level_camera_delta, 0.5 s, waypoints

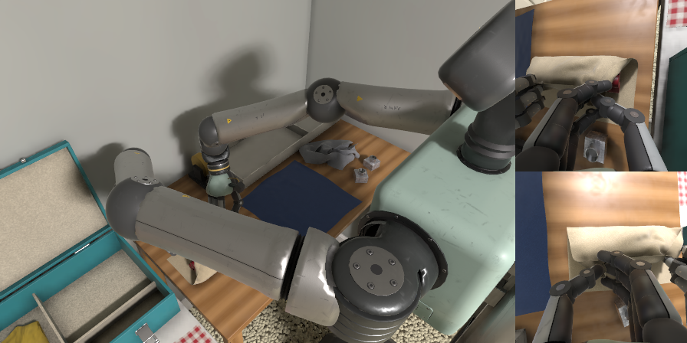R -99 832 672, 15 89 -42, -70 -20 -68, 0, tips 0 -6 142, 23 4 145, 0 11 147, -23 5 145. L -200 831 573, 49 87 -9, -67 31 -67, 0, tips 0 -6 139, 23 5 141, 0 -17 149, -23 6 141. Base. Camera 886, -2 69 72, 100 3 0

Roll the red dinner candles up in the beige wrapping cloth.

R502500499t500505498i500501500m500492497r500500500 L500500500t500488491i500499500m500524491r500500500 B500500500
